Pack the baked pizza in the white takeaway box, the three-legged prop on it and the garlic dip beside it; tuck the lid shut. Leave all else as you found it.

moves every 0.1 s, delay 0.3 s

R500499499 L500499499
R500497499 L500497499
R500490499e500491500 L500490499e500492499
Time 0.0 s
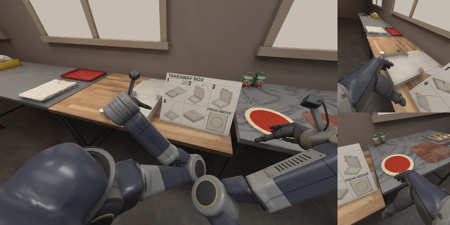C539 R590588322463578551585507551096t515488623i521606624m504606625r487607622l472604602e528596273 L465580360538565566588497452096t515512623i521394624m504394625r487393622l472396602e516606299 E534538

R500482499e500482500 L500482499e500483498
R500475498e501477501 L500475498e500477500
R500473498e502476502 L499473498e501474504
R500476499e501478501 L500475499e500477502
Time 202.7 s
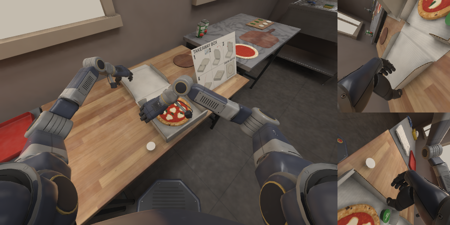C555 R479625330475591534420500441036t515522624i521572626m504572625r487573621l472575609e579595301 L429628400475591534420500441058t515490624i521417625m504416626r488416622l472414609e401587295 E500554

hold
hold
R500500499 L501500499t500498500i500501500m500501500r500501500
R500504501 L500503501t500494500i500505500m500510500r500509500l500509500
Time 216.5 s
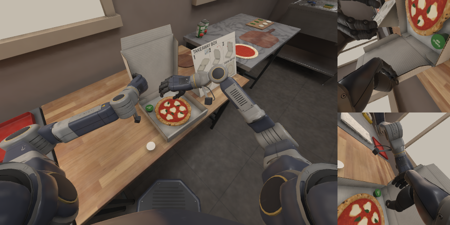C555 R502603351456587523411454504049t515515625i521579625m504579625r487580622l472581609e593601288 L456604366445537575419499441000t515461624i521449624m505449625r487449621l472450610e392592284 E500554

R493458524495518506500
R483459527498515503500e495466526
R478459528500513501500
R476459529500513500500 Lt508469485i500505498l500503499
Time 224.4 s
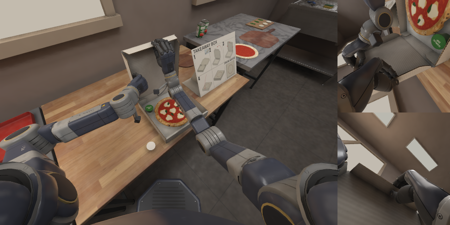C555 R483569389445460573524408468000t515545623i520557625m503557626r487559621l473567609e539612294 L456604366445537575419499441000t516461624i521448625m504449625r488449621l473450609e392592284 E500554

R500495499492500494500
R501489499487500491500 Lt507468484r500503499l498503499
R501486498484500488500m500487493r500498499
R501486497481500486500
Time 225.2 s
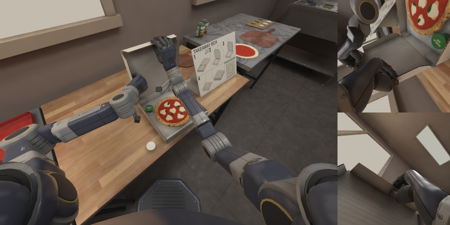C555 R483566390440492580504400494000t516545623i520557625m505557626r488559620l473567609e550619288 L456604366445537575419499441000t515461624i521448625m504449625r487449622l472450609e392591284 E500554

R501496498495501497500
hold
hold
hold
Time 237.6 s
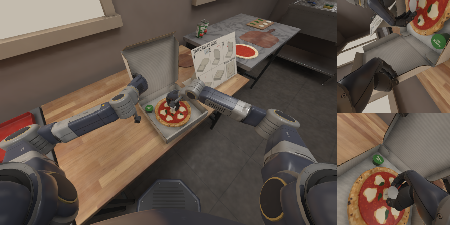C555 R506641358500600500435500576037t516521624i521572625m503573625r488567622l472569609e590592297 L456604366445537575419499441000t515461624i521448625m503449625r488449622l472450609e392592284 E500554

hold
hold
hold
Rt499502500i500499500m500498500
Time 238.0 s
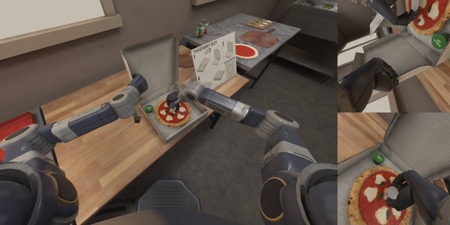C555 R506642358500600500435500576037t516521624i521572625m503573626r488567622l472569609e590593296 L456604366445537575419499441000t515461624i521448625m504449625r487449622l472450609e392592284 E500554

Rt500501500i500499500m500499500
Rt500499500i500501500m500501500r500501500l500501500
Rt500498500i500503500m500503500r500503500l500503500
Rt500496500i500504500m500504500r500505500l500505500
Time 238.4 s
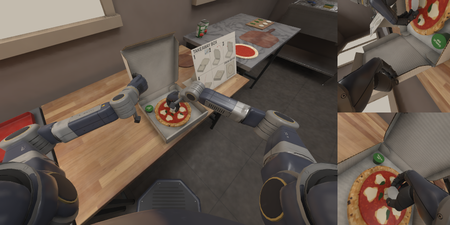C555 R506642358500600500436500576038t516520624i521572625m503573626r488567622l472569609e590593296 L456604366445537575419499441000t515461624i521448625m504449625r487449622l472450609e392592284 E500554

Rt500494500i500506500m500506500r500509500l500509500
Rt500492500i500508500m500507499r500511500l500513500
Rm501505499r500511500
Ri500504500l500506500
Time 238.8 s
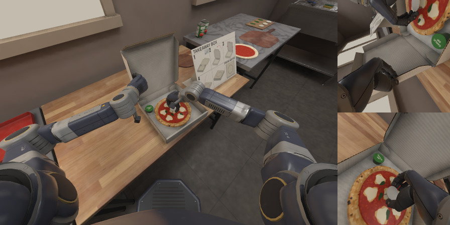C555 R506642358500600500436500576047t516516624i521577625m503578626r488573622l473575609e590593296 L456604366445537575419499441000t515461624i521448625m504449625r487449622l472450609e392592284 E500554

hold
Rt499500500
hold
hold
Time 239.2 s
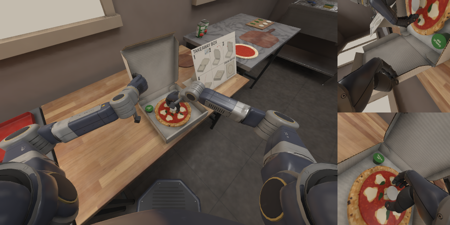C555 R506642358500600500436500576058t515510624i521583625m504583625r488584622l473586609e590593296 L456604366445537575419499441000t515461624i521448625m504449625r487449622l472450609e392592284 E500554

hold
R500497499t500494500i500506500m500507500r500507500l500505499
R500494499t500493500i500507500l500506499
R500488499l500504499 Lr501504498l501504498
R500483499l500501500e502489505
R500475499e502485506
R500468499501500501500e502486505
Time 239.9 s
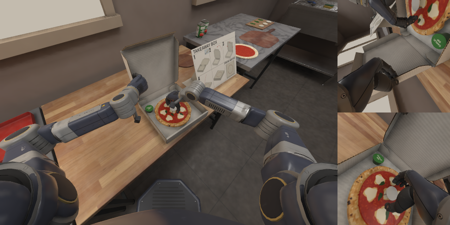C555 R506641358500600500436500576069t515505624i521589625m504589625r488590622l472592608e590592297 L456604366445537575419499441000t515461624i521448625m504449625r487449622l472450609e392592284 E500554

R500463500504500504500e507490500
R500462500509501507500e511495495
R500463501513501511500e514503488
R499464502517501514500
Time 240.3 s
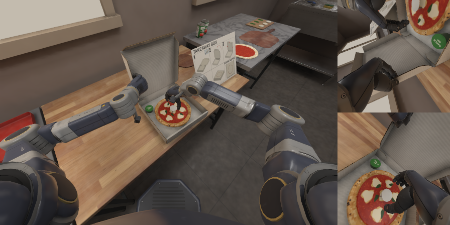C555 R506629358499600502435498576072t515503624i521590625m504590625r488591622l472592608e592586298 L456604366445537575419499441000t515461624i521448625m504449625r487449622l472450609e392592284 E500554

R499465501519501515500
R499465501520502516500
R498466502520502516500
R497466503520501516500
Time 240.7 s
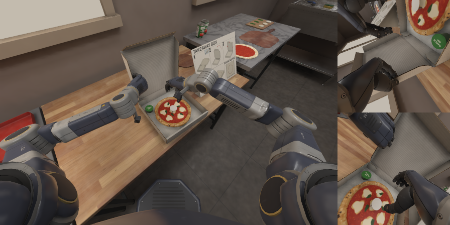C555 R505613360482596524439470574072t515503624i521590625m504590625r488591622l472592608e598591291 L456604366445537575419499441000t515461624i521448625m504449625r487449622l472450609e392592284 E500554

R495465506520501515500
R493463508519501514500
R489461511518501514500
R487460515517501514500
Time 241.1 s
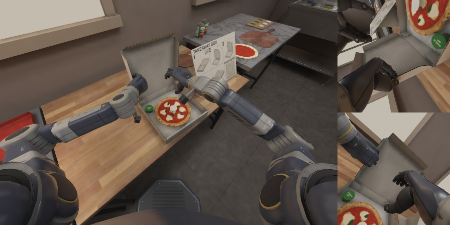C555 R503597363462577551452437561072t515503624i521590625m504590625r488591622l472592608e597604282 L456604366445537575419499441000t515461624i521448625m504449625r487449622l472450609e392592284 E500554

R485460517516501513500
R485460517516502513500
R485463516515502512500
R487468514513501510500
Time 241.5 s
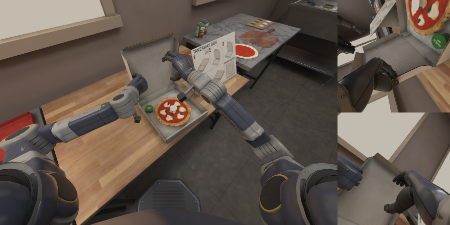C555 R498579369450552569468415542072t515503624i521590625m504590625r488591622l472592608e586612283 L456604366445537575419499441000t515461624i521448625m504449625r487449622l472450609e392592284 E500554

R491477510510500507500
R495487505506500505500
R498494502
R499498500501501501500
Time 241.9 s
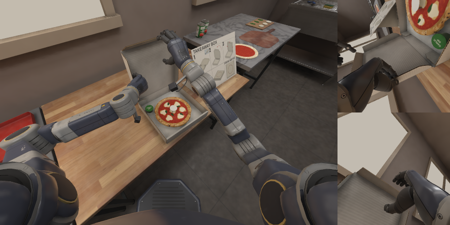C555 R492563377445529578483404523072t515503624i521590625m504590625r488591622l472592608e572616287 L456604366445537575419499441000t515461624i521448625m504449625r487449622l472450609e392592284 E500554

R500499499
hold
R500499499
R498500501
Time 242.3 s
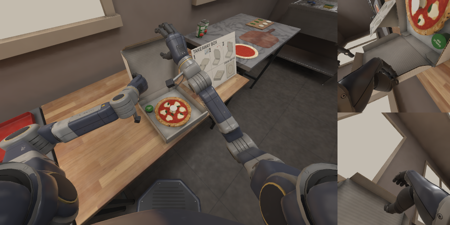C555 R491560378444524579486403520072t515503624i521590625m504590625r488591622l472592608e569617287 L456604366445537575419499441000t515461624i521448625m504449625r487449622l472450609e392592284 E500554

R496501505
R492503509 L500499499500501498500
R489504512499500499500
R486504509495500497500 L501500498501501499500
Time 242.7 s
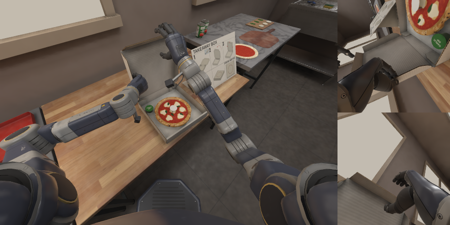C555 R490560379444524580486403520072t515503624i521590625m504590625r488591622l472592608e568617287 L456604366445537575419499441000t515461624i521448625m504449625r487449622l472450609e392592284 E500554

R485504503492500494500 L502500496502501499500
R485503495488500491500e509478519 L503500495502501499500
R486502488484500489500e512471523 L504501494503500500500
R488502484482500487500e510468524 L505501493504500501500
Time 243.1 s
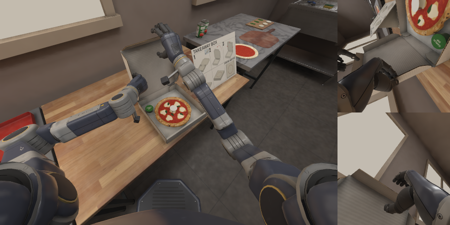C555 R485563383445530578483405525072t515503624i521590625m504590625r488591622l472592608e565614292 L456604366446537576418499442000t515461624i521448625m504449625r487449622l472450609e391592283 E500554

R490503483481500486500e506465524 L505501493504500501500
R495503484481500486500e505463522 L506502492504500501500
R500504485482500487500 L507503491505500502500
R505506485484500488500 L507504490506500502500
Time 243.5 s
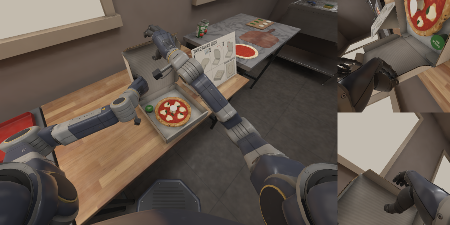C555 R479565378453556567468417546072t515503624i521590625m504590625r488591622l472592608e569600302 L458604364446532577418499443000t515461624i521448625m504449625r487449622l472450609e392593282 E500554

R508508486486500490500 L507504490506500502500
R510510487489500492500 L506504492505499502500t508467483l502504498e504505501
R509511488492500495500 L505503493504500501500e504504500
R507512489494500496500 L504503494503500501500e503505499
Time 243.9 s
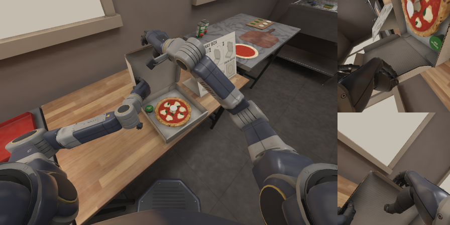C555 R480569371465579550454439565072t515503624i521590625m504590625r488591622l472592608e571589308 L460605361444524580418499443000t515461624i521448625m504449625r487449622l472450609e394597282 E500554

R506512491496500497500 L503502495503500500500
R505509493497500498500 L502501497502500500500
R503506496 L500501499
R502504498498500499500i500498501r500499499 L499500500
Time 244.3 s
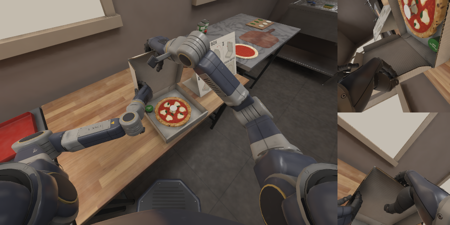C555 R484574366472587541450450571073t515503624i521591625m504591625r488592622l472592608e573588307 L462606358443518581418499443000t516461624i521448625m504449625r487449621l473450609e395598282 E500554

R501504499 L499500500501500498500
Ri500497501 Lr501503499l500503499
Ri500496500r499498500l500497501
Lt505475489i500504498m500506497r500502499
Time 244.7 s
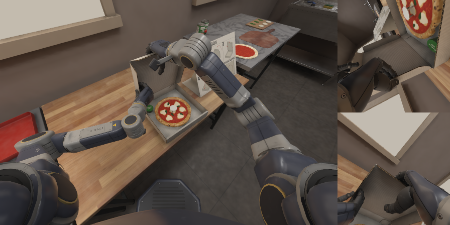C555 R485575365473588539449453572073t515503624i521592625m504591625r488592621l473594607e573588307 L463606357443516581418498443000t516461624i521448625m504449625r487449621l474450609e395599282 E500554

Ri500496500 Lt502491497i500501499m500502499r500501500l500501500
Rr500499501l500496502 Lt500501500i500499500m500499500r500499500l500499500
Ri500497501 L498499501t500502500i500498500m500498500r500498500l500498500
R500502500500500500500 Lt500503500i500497500m500497500r500496500l499496500
Rr501501500 Lt500503500i500495500m500496500r500496500
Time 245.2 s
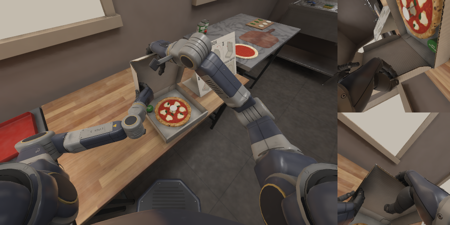C555 R485575365473588539449453572072t515503624i521590625m504590625r487590621l473594608e573588307 L463606357444516581418499443000t516462625i521448625m504449625r487449622l474449609e395599282 E500554

R500500499i500501499l499500500 Lt500511500i500488501m500489500r500490500l499485500
Ri500502499 Lt500511500i500486501m500489500r500486500l499484500
Lm500488500l500487500
Rl499502500 Lr500492500l500493500
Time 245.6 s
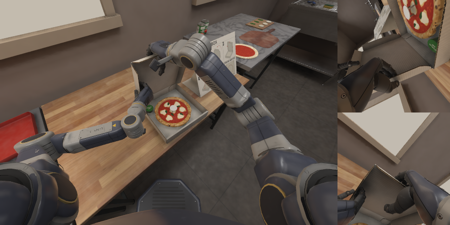C555 R485576365473588539449453572071t515503624i521588626m504590625r488590622l473589609e574589307 L462606357444516581418500443008t515466625i521443625m504444625r488444622l473445609e395599281 E500554

R500500499i500501500
Rl499502499
Rl499502499
hold
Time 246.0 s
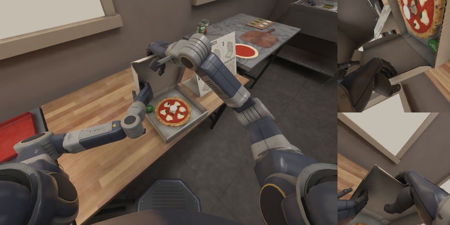C555 R485576365473588539449453572072t515503624i521590625m504590625r488591622l472591609e573589307 L462606357444516581418500443030t515476625i521431626m504431625r487430622l473429609e395599281 E500554

Rl499502499
Rl499503499
Rl501499501
Rl501498501
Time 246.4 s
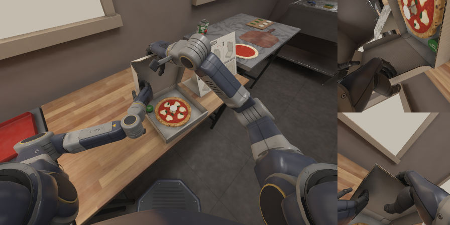C555 R485576365473588538449453572072t515503624i521590625m504590625r488591622l472593607e573589307 L462606357444516581418500443031t515476625i521430626m504430625r487429622l473428609e395599281 E500554

hold
Rl501498501
Rl501497501
L500500499
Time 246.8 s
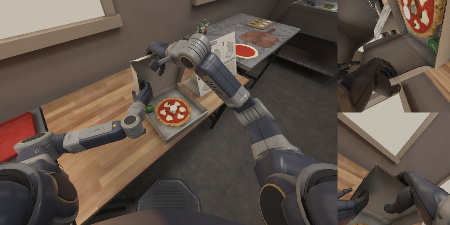C555 R485576365473588539449453572072t515503624i521591625m504590625r488591622l472594608e573589307 L462606357444516581418500443031t515476625i521430626m504430625r487429622l473428609e395599281 E500554

hold
Rl500498501
hold
Rl500499500
hold
L501500498t500507500i500492500m500492501r500493500l500492500
L503499496t500509500i500490500m500490501r500491500l500491500
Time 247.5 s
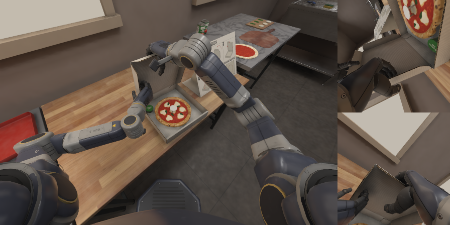C555 R485576365473588539449453572072t515503624i521591625m504590625r488591622l472592608e573589307 L462606357444516581418500443031t515476625i521430626m504430625r487429622l473428609e395599281 E500554

Rl500502499 L506498491m500492500l500493500
L510496485
L509496480
Rl500503499 L503496477
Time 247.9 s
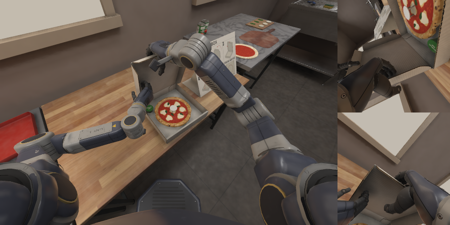C555 R485576365473588539449453572072t515503624i521591625m504590625r488591622l473589609e573589307 L463606356444516581418500443046t515483625i521422626m504422626r487422622l473420609e396600282 E500554

L492497475
Rl499504499 L479498474e480492478
Rl499504499 L472499475e473485473
Rl499503499 L471499477e473482470
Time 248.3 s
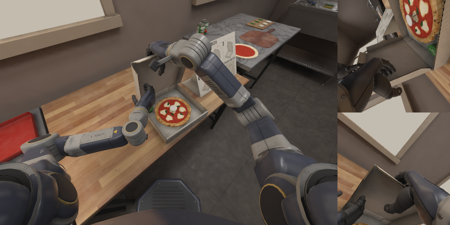C555 R485576365473588539449453572072t515503624i521591625m504590625r488591622l473590609e573589307 L465605348444516581418500443050t515485625i521420626m504420625r487420622l473419609e395602279 E500554

L476499482e478482473
L484500488500499500500
L492500493
Rl500499500
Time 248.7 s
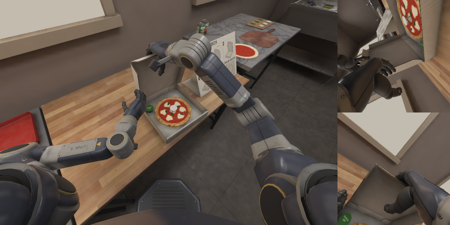C555 R485576365473588538449453572072t515503624i521591625m504590625r488591622l472594607e574589307 L453605338444516581418500443050t515485625i521420626m504420625r487420622l473419609e384594267 E500554

Rl500498501
L501500499
Rl500498501
R502500497 L500500500499500499500
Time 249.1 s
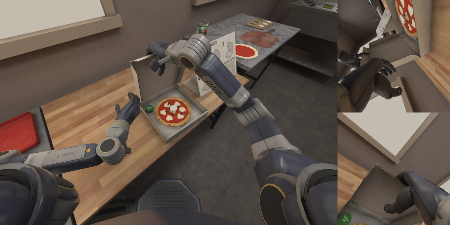C555 R485576365473588538449453572072t515503624i521591625m504590625r488591622l472594607e573589307 L450605335444516581418500443050t515485625i521420626m504420625r487420622l473419609e382593264 E500554

R504501495l500498501 L497500501498499496500
R507503491499500500500 L493500503497497491500
R510505486 L489502506494496486500
R513506482499500499500l500498501e514507492 L486503508492495481500
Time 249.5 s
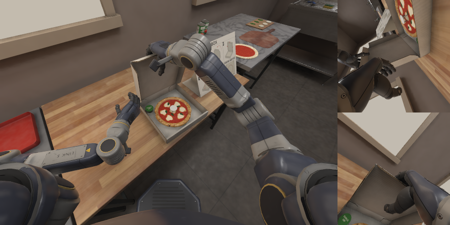C555 R485576364473588539449453572072t515503624i521591625m504590625r488591622l472593608e574589306 L450605336443518580418501442050t515485625i521420626m504420625r487420622l473419609e382592263 E500554

R515508480e514507491 L483504509491495478500
R515509479498500499500e513509490 L482504511491495477500
R514509480 L483504512491494477500
R514509481 L484504512490494476500
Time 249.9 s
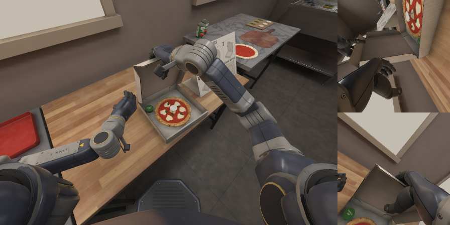C555 R490578358474589538449454572072t515503624i521591625m504590625r488591622l472593608e579592303 L444607339445539574424514436050t515485625i521420626m504420625r487420622l473419609e379592256 E500554

R513509482499500499500 L485505513490494476500
R512510483498500499500 L485505514491494477500
R512510483 L486505514491495477500e495487496
R513511482499500499500l500501500 L488506516490494477500
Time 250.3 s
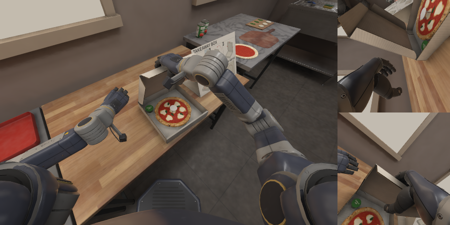C555 R496583350475589537448455573072t515503624i521591625m504590625r488591622l472592608e584597298 L437610344458567561438528427050t515485625i521420626m504420625r487420622l473419609e377589250 E500554

R513514481499500499500 L492509519490494476500
R515519479498500499500 L500513524491495477500
R518524476498500499500e513520470 L508516528492495478500
R519529475498500498500i500499501m500499501 L517521529493495482500
